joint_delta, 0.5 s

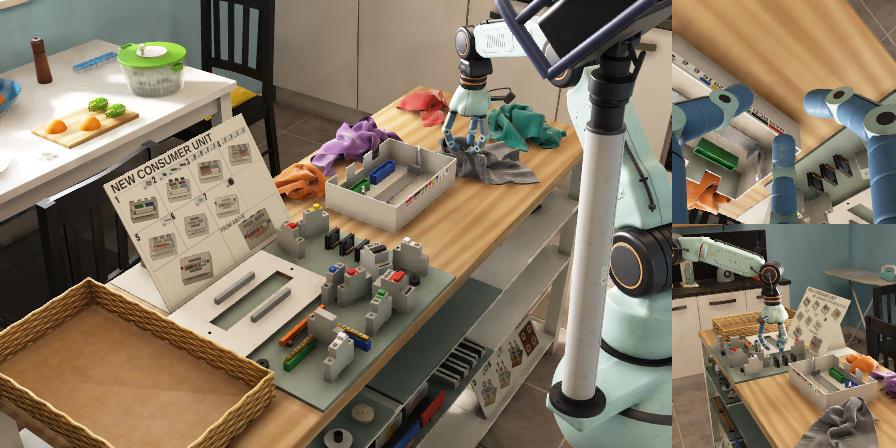R joints 9 34 71 1 70 -134, 582 -87 217, 0 0 -100, -58 82 0, 38, tips 0 -32 147, 21 12 147, -21 12 147. Torso joints 301. Base. Camera -692 1033 1074, 72 -43 -54, -52 -86 0

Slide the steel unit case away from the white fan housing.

R474663314500519403468t500515498i490495496m510495496 B500500500
